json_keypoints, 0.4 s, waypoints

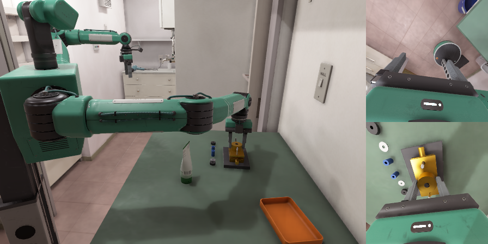R 763 -169 1077, -1 -1 -100, 86 -51 0, 48. L 419 525 1318, 0 0 -100, 0 -100 0, 110. Base. Camera 189 -931 1546, 35 86 -36, 92 -38 -1
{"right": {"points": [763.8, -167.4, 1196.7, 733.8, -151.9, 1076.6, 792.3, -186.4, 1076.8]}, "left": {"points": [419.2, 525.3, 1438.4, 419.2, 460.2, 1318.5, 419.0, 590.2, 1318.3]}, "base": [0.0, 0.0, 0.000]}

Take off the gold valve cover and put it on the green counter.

{"right": {"points": [759.9, -172.0, 1258.0, 734.8, -159.0, 1137.8, 784.6, -188.3, 1138.1]}, "left": {"points": [418.3, 525.5, 1438.6, 418.5, 460.5, 1318.6, 418.3, 590.5, 1318.5]}}
